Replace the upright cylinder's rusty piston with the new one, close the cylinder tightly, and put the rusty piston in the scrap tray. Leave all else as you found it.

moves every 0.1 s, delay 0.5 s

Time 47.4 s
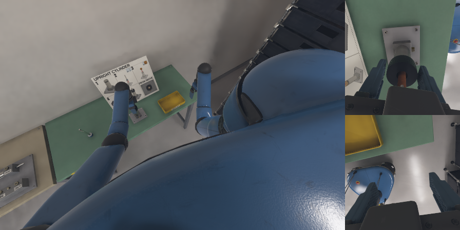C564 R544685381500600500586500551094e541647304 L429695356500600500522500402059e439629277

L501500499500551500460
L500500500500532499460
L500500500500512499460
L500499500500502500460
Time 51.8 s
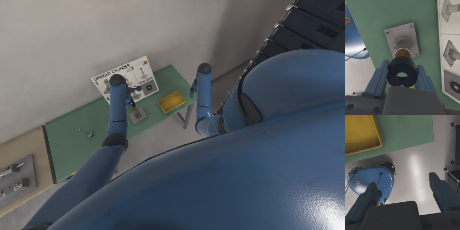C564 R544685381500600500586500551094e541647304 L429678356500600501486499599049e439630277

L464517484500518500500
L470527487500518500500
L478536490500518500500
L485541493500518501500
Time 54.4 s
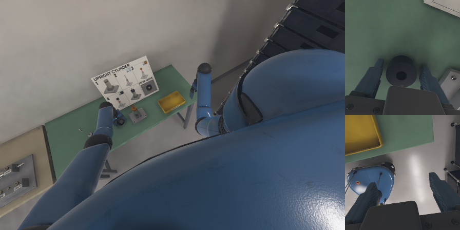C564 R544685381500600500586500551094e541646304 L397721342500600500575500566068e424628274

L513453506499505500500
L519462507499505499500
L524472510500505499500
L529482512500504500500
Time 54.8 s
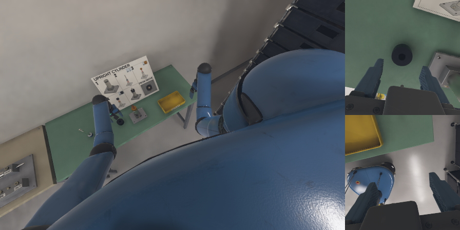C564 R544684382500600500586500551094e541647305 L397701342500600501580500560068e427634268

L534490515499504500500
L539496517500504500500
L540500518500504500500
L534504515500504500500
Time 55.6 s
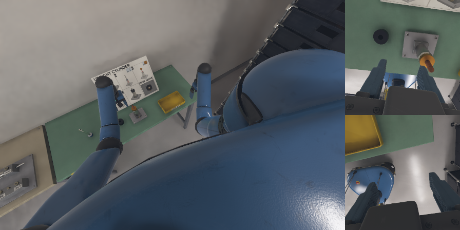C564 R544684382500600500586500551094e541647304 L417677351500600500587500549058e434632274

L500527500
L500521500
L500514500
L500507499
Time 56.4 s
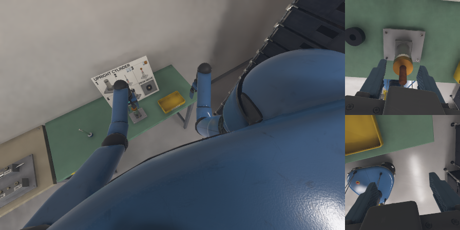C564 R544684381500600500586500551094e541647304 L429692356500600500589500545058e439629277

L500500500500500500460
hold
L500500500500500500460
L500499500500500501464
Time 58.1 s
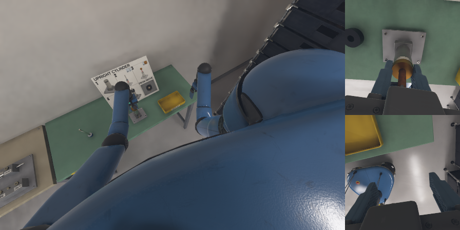C564 R544685381500600500586500551094e541647304 L429694356499600500589501545036e439629277

L500471500
L500463499
L500463499
L498469497
L495478492
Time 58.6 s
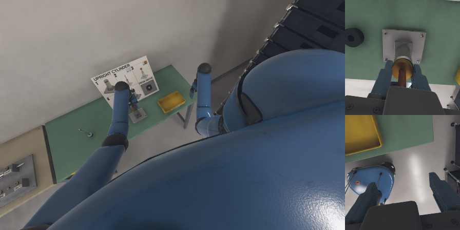C564 R544685381500600500586500551094e541647304 L429693356499600500589501545036e439630277

L488488481
L481495470
L476500462
L475505459
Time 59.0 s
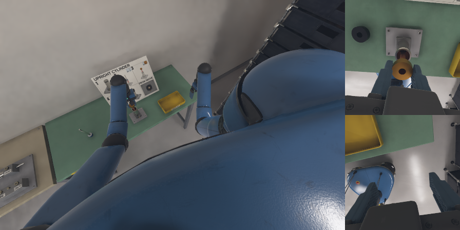C564 R544685381500600500586500551094e541647304 L429679356499600500589500545036e439629277

L477514463
L481524470500500500500
L486535477
L490544483
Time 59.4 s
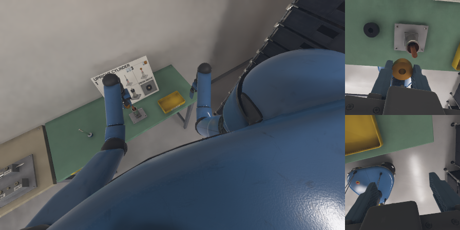C564 R544685381500600500586500551094e541646304 L424673348499600500589500545036e437634271

L493549489
L496550493
L498549496
L499545499
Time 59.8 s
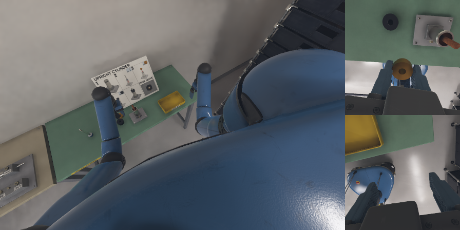C564 R544684382500600500586500551094e541647305 L414679333500600500589500545036e435642258

L500535501
L501526501
L501518500
L500512500500500500518
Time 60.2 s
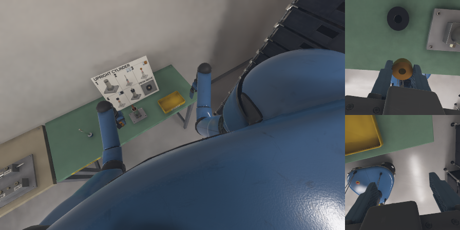C564 R544685381500600500586500551094e541647304 L411700327500600500589500545036e436645251

L500506500
hold
hold
hold
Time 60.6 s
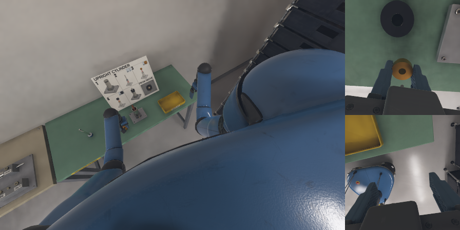C564 R544685381500600500586500551094e541647304 L411717326500600500589500545036e435645252

hold
hold
hold
R487499497500500500460 L500485500
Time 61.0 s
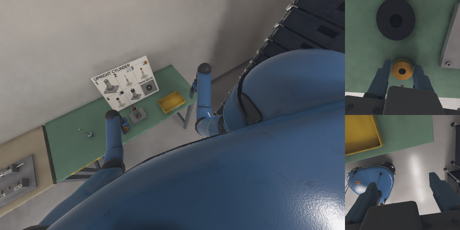C564 R544685381500600500586500551094e541647304 L411721327500600500589500545050e435644252

R472497494500499500460 L499470500
R460496491500498500460 L496458499500499500500
R453496489 L491452498500499500492
R452497489500499500500 L482452497500499500500
R453498490500499501464 L473458495
R452499490500498501500 L464467494499499499500
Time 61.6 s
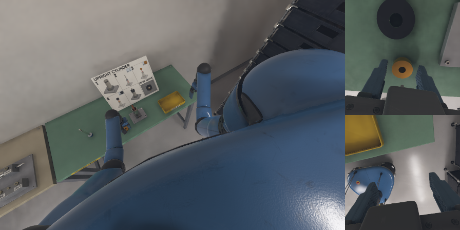C564 R541684381500600500586500551094e540647304 L411718326500600500589500545054e435645252

R451499490 L456476493499498500500
R449498490500499500500 L450485492
R448497490500498500500 L447492491500499500500
R449495489500498501500 L446496491500499500500
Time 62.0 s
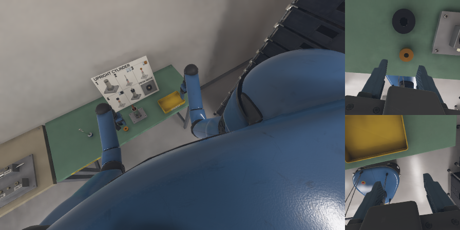C564 R522683377501600500585499553066e535647302 L406698326499600501589500546054e434645251

R450494489 L447498492
R451494490500499501500 L447499492500499501500
R453493490499498501500 L448499492500498501500
R454493490 L454499492
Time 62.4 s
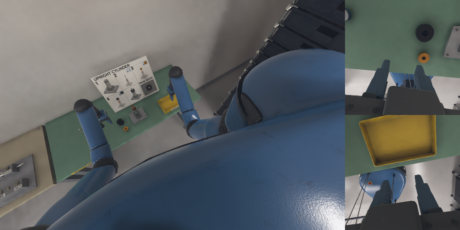C564 R500682372501600500584499555045e528647301 L388687323500600500588500548046e426642254

R454495491500498500500 L462500493
R453496490 L473500495
R451497489500499501500 L483499497
R450498489500498501500 L492499498500499500500
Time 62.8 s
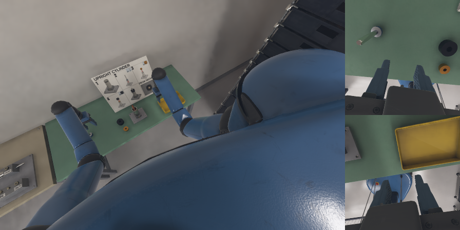C564 R478680368500600500583499556045e520645303 L364686319500600500587500549046e414636257

R451499489 L498499500
R457500491500499501500
R465500493500499501500
R475500495
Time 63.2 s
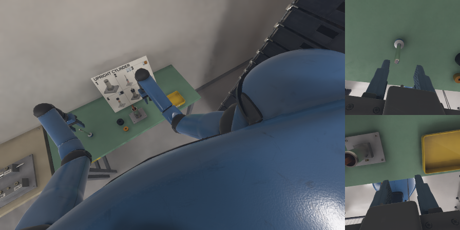C564 R458678363501600500581499559045e509640306 L348687316500600500586500550046e404629259

R484500496
R493500498
hold
R501499500500499500500
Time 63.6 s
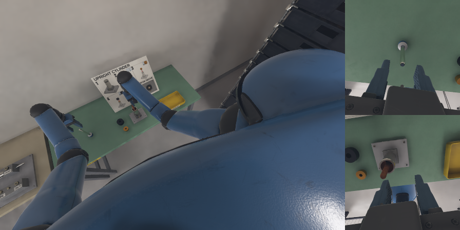C564 R436678358500600500580500560045e497633308 L345686316500600500586500551046e402628260

hold
R500500500
R500502500500500500491 L500502499500500500490
R502510499 L500513499
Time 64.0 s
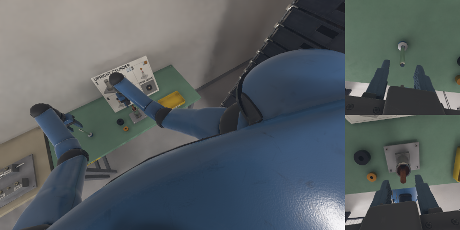C564 R428678357500600500580500561045e492630309 L345686316500600500586500551046e403628260

R503520497 L501524499
R502527498 L502529499
R501528499 L501528499
R501523500 L500522499
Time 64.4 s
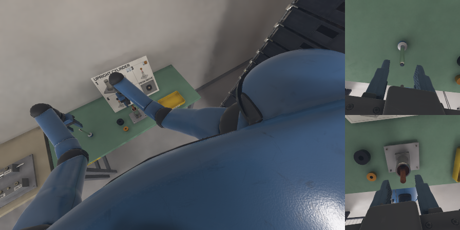C564 R428678357500600500579500561045e491629309 L345686316500600500586500551046e402628260

R500515500 L500514500
R500507500 L501507500
hold
hold
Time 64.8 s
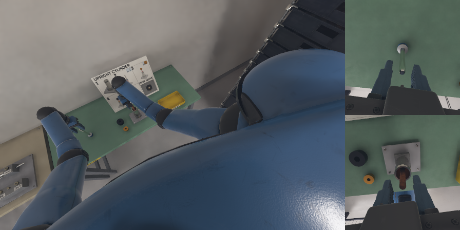C564 R429686356500600500579500561036e492631308 L345695315500600500586500551036e402628260

R500499500500500500464 L500499499500500500464
hold
L500500500
hold
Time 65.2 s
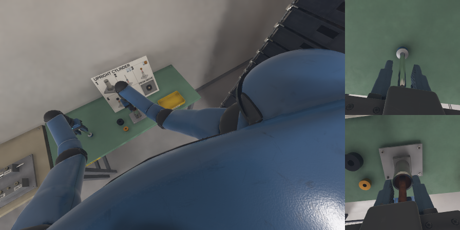C564 R429693356500600500579500561036e493631308 L346702315500600500586500551036e402627261

hold
hold
hold
hold
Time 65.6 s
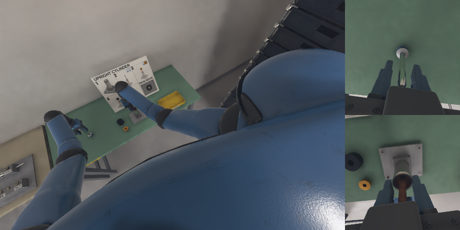C564 R429693356500600500579500561033e492631308 L346702315500600500586500551036e401627261

R500486500500501500500 L500486500501502500500
R500472500500503500500 L502472501501503500500
R500463499500504500500 L508466504500504501500
R501460499501504501500 L516467507499505500500
R501463500500503500500 L524474511500505500500
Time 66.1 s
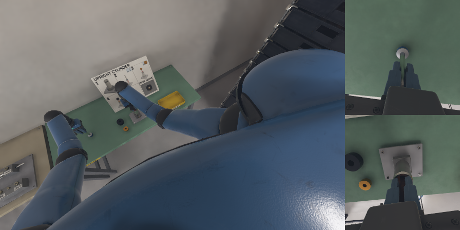C564 R429693356500600500579500561011e493631308 L346703315500600500586500551011e402627261

R502470501500502500500 L529481515500504500500
R507479504500502500500 L530488516500504500500
R514488506500502500500 L529491515500504500500
R520495509500502500500 L535491518500505499500
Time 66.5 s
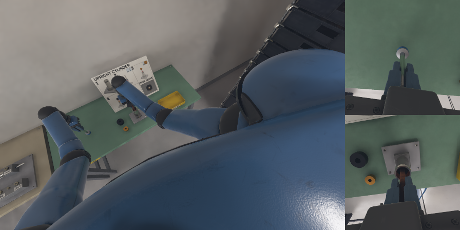C564 R429681356500600500582500558011e493631308 L348691316500600500589500547011e404629259

R526499511500503500500 L543489522500506499500
R534504515500504500500 L547487524500506500500
R541507519500504500500 L548486524500507499500
R545510521500504500500 L548486524500507498500
